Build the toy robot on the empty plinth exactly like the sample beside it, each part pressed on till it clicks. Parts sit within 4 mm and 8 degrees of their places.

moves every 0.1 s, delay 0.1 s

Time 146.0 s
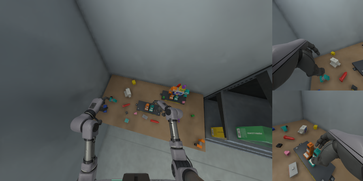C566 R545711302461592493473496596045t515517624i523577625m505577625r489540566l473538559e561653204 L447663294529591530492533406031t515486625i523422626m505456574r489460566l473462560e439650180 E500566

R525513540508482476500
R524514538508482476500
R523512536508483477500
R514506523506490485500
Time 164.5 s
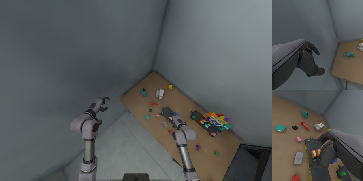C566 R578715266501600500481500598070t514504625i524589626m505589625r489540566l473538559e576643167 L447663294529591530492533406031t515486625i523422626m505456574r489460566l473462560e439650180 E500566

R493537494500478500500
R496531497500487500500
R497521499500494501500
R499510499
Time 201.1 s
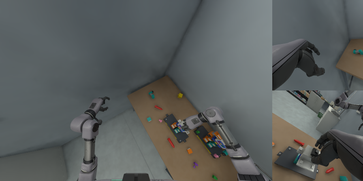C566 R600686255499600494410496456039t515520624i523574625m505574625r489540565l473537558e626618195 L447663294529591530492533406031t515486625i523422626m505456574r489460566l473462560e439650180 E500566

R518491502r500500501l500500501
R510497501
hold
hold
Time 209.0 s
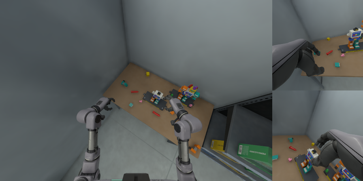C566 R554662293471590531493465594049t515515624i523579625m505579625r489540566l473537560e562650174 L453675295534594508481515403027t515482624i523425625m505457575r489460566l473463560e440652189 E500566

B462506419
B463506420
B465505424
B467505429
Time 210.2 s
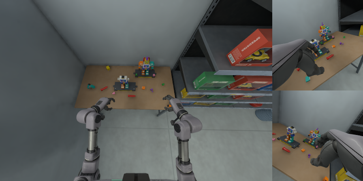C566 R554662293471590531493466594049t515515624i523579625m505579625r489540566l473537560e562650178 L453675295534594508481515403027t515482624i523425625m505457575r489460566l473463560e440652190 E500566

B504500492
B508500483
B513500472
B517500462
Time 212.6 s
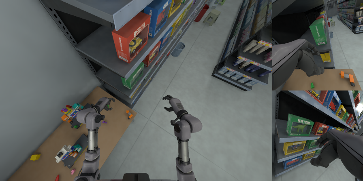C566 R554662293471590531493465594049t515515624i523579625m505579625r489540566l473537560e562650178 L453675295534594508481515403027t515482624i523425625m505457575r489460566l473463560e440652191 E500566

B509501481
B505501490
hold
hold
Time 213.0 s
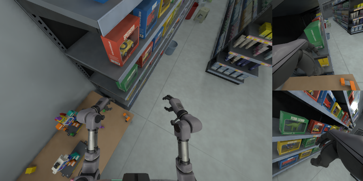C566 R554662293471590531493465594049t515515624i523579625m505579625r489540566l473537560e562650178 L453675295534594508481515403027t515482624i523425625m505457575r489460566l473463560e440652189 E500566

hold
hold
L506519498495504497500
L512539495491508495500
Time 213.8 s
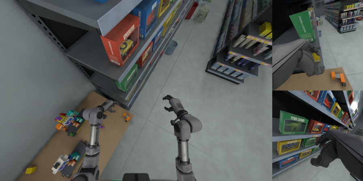C566 R554662293471590531493466594049t515515624i523579625m505579625r489540566l473537560e562650179 L459693292542590489469503405027t515482624i523425625m505457575r489460566l473463560e438653194 E500566

L515549494489510493500
L515549493489510493500
L513546494491509495500
L510541496492507496500
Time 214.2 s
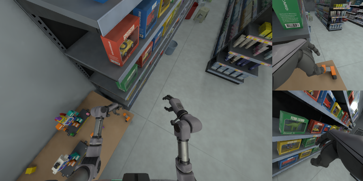C566 R554662293471590531493465594049t515515624i523579625m505579625r489540566l473537560e562650179 L465714288548582468454492411027t515482624i523425625m505457575r489460566l473463560e439653205 E500566

L506529498495504498500
L502519499
L500509499
hold
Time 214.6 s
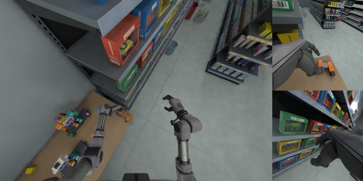C566 R554662293471590531493465594049t515515624i523579625m505579625r489540566l473537560e562650178 L468727286548577458448487416027t515482624i523425625m505457575r489460566l473463560e440652215 E500566

hold
hold
hold
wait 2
L502516499500500499500
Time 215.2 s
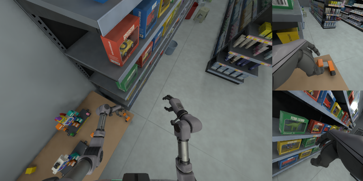C566 R554662293471590531493466594049t515515624i523579625m505579625r489540566l473537560e562650179 L468727287548577459448487415027t515482624i523425625m505457575r489460566l473463560e440652215 E500566

L504530499t500498500i500501500
L504531500t500495500i500504500
L502522500
L500512500t500496500i500504500
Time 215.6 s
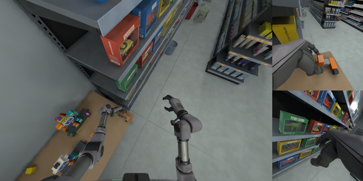C566 R554662293471590531493465594049t515515624i523579625m505579625r489540566l473537560e562650179 L470737286549577458448487416022t515479624i523427625m505457575r489460566l473463560e441651221 E500566

Lt500496500i500504500
L500501500i500504500
Lt500497500i500504500
Lt500496500i500504500
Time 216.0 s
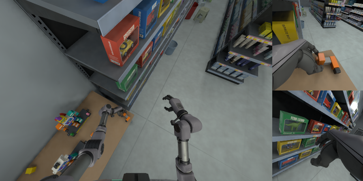C566 R554662293471590531493466594049t515515624i523579625m505579625r489540566l473537560e562650178 L470740286549577459448487415016t515475624i522432625m505457575r489460566l473463560e441651224 E500566

Li500504500
Lt500501500i500501500
L500498500t501495499i500505499m500500499r500500499l500499499
L499488500t501489497i499510497m500500497r500500497l500500498
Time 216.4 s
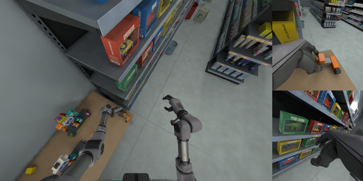C566 R554662293471590531493466594049t515515624i523579625m505579625r489540566l473537560e562650179 L470740286549577459448487415014t515474624i522434626m505457575r489460566l473463560e441651224 E500566

L495476500499499502500t501485496i499513496l500500497
L481469499498497508500t501487497m500500497r500500497
L466466498496495514500t502487497i499514496m500500497r500500497l500500498
L455468497495493518500t503487497m500500497l500500498
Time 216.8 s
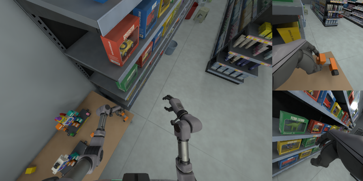C566 R554662293471590531493466594049t515515624i523579625m505579625r489540566l473537560e562650179 L462728286542581458453480414011t514472624i522435625m505456571r489460562l473463556e439653213 E500566

L451470497495492520500m500500497r500500497l500500498
L450471497495492521500m500500497l500500498
L450471497494492521500m500500497r500499497l500499498
L450472497494492521500
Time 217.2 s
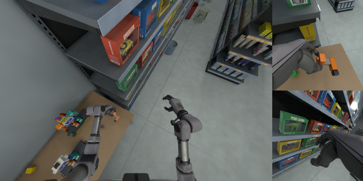C566 R554662293471590531493466594049t515515624i523579625m505579625r489540566l473537560e562650179 L441716284523587456472463411011t514472624i522435625m505456567r488459559l473462554e434653206 E500566

L449473497494492521500m500500497r500499498l500499498
L450473497494492521500
L450473498494492521500
L451473498495493521500t504486497m500499499r500499499l500499499
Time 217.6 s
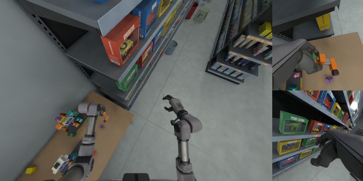C566 R554662293471590531493466594049t515515624i523579625m505579625r489540566l473537560e562650179 L423706283505588452492453412011t514472624i522435625m505456564r488458557l473462552e429652205 E500566

L454475498495493520500
L471485499496496513500
L489494500
hold
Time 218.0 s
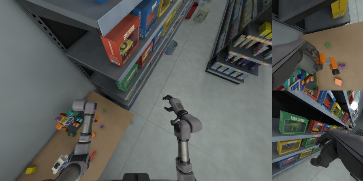C566 R554662293471590531493465594049t515515624i523579625m505579625r489540566l473537560e562650178 L407698282490584447510448415012t515472624i522435626m505456563r488457556l472461551e424651208 E500566

hold
B499500501
B497498508
B492496520
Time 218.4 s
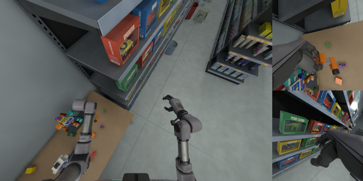C566 R554662293471590531493465594049t515515624i523579625m505579625r489540566l473537560e562650178 L407697282490584447510448415012t515472624i522435626m505455563r488457556l472461551e424651208 E500566

B485492535
B479489549
B475486561
B472484569
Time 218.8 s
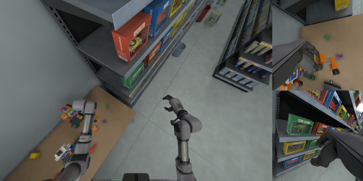C566 R554662293471591531493466594049t515515624i523579625m505579625r489540566l473537560e562650179 L407698282490584447510448415012t515472624i522435626m505455563r488457556l472461551e424651208 E500566

B469483575
L500501499 B469483575
B470483574
B472484569
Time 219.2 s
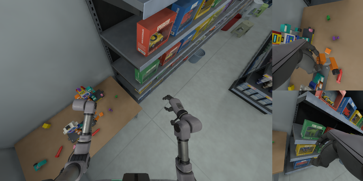C566 R554662293471591531493466594049t515515624i523579625m505579625r489540566l473537560e562650179 L407698282490584447510448415012t515472624i522435626m505455563r488457556l472461551e424651208 E500566

B475486563
B478488554
L500499501500500501500 B484491540
B489494526
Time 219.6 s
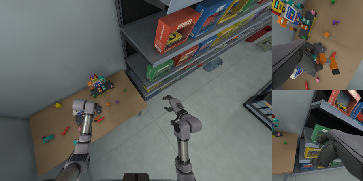C566 R554662293471591531493466594049t515515624i523579625m505579625r489540566l473537560e562650179 L407698282489584447510448415012t515472624i522435626m505455563r488457556l472461551e424651208 E500566

hold
hold
L500500501
hold
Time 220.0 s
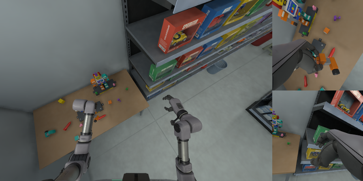C566 R554662293471590531493465594049t515515624i523579625m505579625r489540566l473537560e562650178 L407697283489584447510448415012t515472624i522435626m505455563r488457556l472461551e425651208 E500566

hold
hold
hold
L495477501501499503500
L489455501503498507500
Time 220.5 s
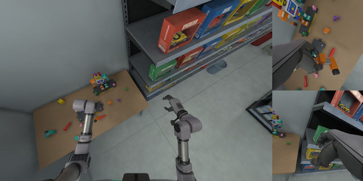C566 R554662293471590531493466594049t515515624i523579625m505579625r489540566l473537560e562650179 L407698282489584447510448415012t515472624i522435626m505455563r488457556l472461551e425651208 E500566

L483443502504496510500
L481445501504495511500
L476446503505494514500
L472450503506494517500
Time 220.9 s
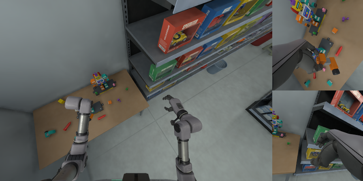C566 R554662293471590531493466594049t515515624i523579625m505579625r489540566l473537560e562650179 L401677283481585451521455413012t515472624i522435626m505455563r488457556l472461551e420649210 E500566

L466457504507492521500
L460468504509491525500
L456490505510490527500
L455511505510490528500
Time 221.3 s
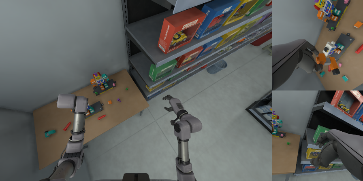C566 R554662293471590531493465594049t515515624i523579625m505579625r489540566l473537560e562650178 L384659285459581458543477413012t515472624i522435626m505455563r488457556l472461551e415648212 E500566

L460533504509491525500
L466546504508493522500
L474554503506494517500
L480554502505496513500
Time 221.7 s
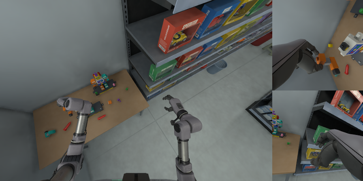C566 R554662293471590531493466594049t515515624i523579625m505579625r489540566l473537560e562650179 L369669287441570461557502418012t515472624i522435626m505455563r488457556l472461551e417649207 E500566

L489544502503498508500
L496531501
L500522502501500501500
L500520501501500501500
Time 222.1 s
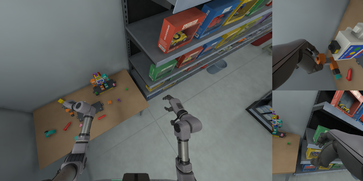C566 R554662293471590531493465594049t515515624i523579625m505579625r489540566l473537560e562650179 L363687288434564461560513421012t515472624i522435626m505455563r488457556l472461551e421650208 E500566

L501516501
L501512500
L501507500
hold
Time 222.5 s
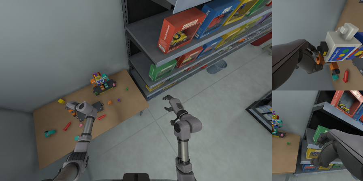C566 R554662293471590531493466594049t515515624i523579625m505579625r489540566l473537560e562650179 L363693289433564461559514421012t515472624i522435626m505455563r488457556l472461551e422650209 E500566

hold
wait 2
Lt502487496l500499500
hold
hold
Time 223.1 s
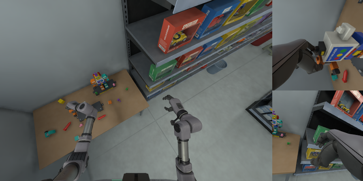C566 R554662293471590531493466594049t515515624i523579625m505579625r489540566l473537560e562650179 L364693288433564461559514421012t515472624i522435626m505455563r488457556l472460551e422650209 E500566

hold
L502499501502500496500
L503499502504500493500
L502501501504500495500
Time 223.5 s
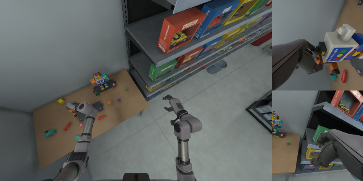C566 R554662293471590531493466594049t515515624i523579625m505579625r489540566l473537560e562650179 L364693289437568463560513421012t515472624i522435626m505455563r488457556l472460551e422650208 E500566

L501502500
L500504500
L500504500
L500504500
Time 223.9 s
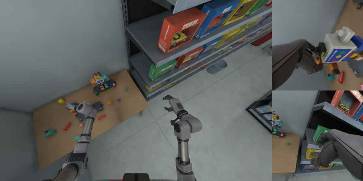C566 R554662293471590531493466594049t515515624i523579625m505579625r489540566l473537560e562650179 L364694289438570464560514421012t515472624i522435626m505455563r488457556l472460551e422650208 E500566

L500503500
L500502500
L500502500
hold
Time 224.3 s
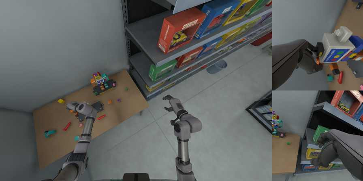C566 R554662293471590531493466594049t515515624i523579625m505579625r489540566l473537560e562650179 L365696289438570464560514421012t515472624i522435626m505455563r488457556l472460551e422650208 E500566

hold
hold
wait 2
Lt501493499i499507498
Lt500501500i500501500
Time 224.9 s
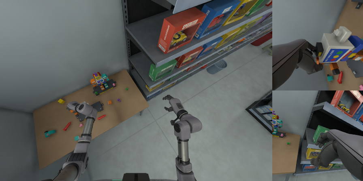C566 R554662293471590531493466594049t515515624i523579625m505579625r489540566l473537560e562650179 L365696289438570464560514421012t515472624i522435626m505455563r488457556l472460551e422650208 E500566

Li500499500
hold
Lt500500499i500499500
Lt500501500i500499500
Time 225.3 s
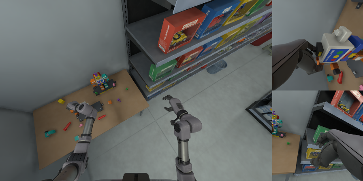C566 R554662293471590531493466594049t515515624i523579625m505579625r489540566l473537560e562650179 L365696289438570464560514421015t515474624i522433626m505455563r488457556l472460551e422650208 E500566

Lt500504500i500496500
hold
Lm500501504r500501503l500501503
Lm500501507r500501505l501502505
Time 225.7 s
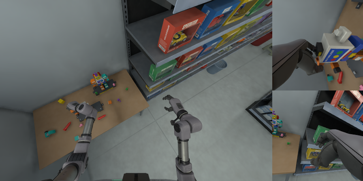C566 R554662293471590531493466594049t515515624i523579625m505579625r489540566l473537560e562650179 L365696289438570464560514421020t514477624i523430626m505456563r488457556l472460551e422650208 E500566

L500495500t500503500i500498500m500501507r500501505l501502506
L501487500i500497500m500500506r500501506
L505482497m500500504r500501505l500501503
L512482492r500501504
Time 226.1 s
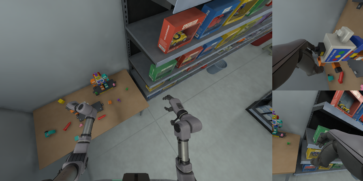C566 R554662293471590531493466594049t515515624i523579625m505579625r489540566l473537560e562650179 L365692289438570464560514421023t514480624i523427626m505457572r489459563l473462558e421650207 E500566

L516486489
L515492489m500500501l500500501
L510496493
L505499497
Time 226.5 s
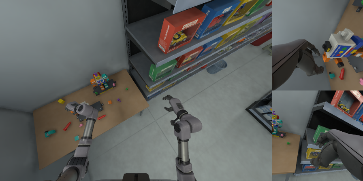C566 R554662293471590531493466594049t515515624i523579625m505579625r489540566l473537560e562650179 L370687285438570465560514421024t514480624i523426626m505457574r489460566l473463559e424651203 E500566

L501499500
hold
hold
hold
L499504499500500499500
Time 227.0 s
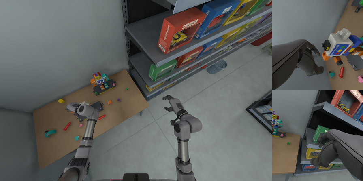C566 R554662293471590531493466594049t515515624i523579625m505579625r489540566l473537560e562650179 L371687284438570464560514421024t514480624i523426626m505457574r489460566l473463560e425651202 E500566

L499508498
L499510498
L500509498499500499500
L501508499498499499500
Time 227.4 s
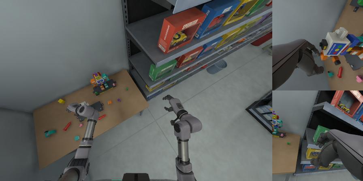C566 R554662293471590531493466594049t515515624i523579625m505579625r489540566l473537560e562650179 L371690284438570464560513421024t514480624i523426626m505457574r489460566l473463560e425651202 E500566

L501509499498499498500
L502512498497500497500i500501500
L503515496497500497500
L504517495496500497500
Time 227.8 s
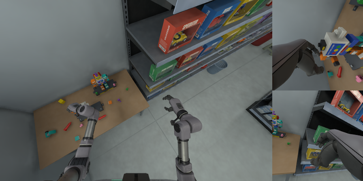C566 R554662293471590531493465594049t515515624i523579625m505579625r489540566l473537560e562650178 L371691284439570463561512422023t514480624i523427625m505457574r489460566l473463560e425651203 E500566

L505518494496500496500
L506519493
L506518493
L506513495498500496500i500498501
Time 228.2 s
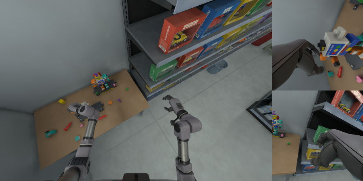C566 R554663293471590531493465594049t515515624i523579625m505579625r489540566l473537560e563650178 L370691284438569463561512422023t514480624i523428625m505457574r489460566l473463560e425651203 E500566

L506506497499500497500
L505500499500501499500
L503494501500501500500
L501490501
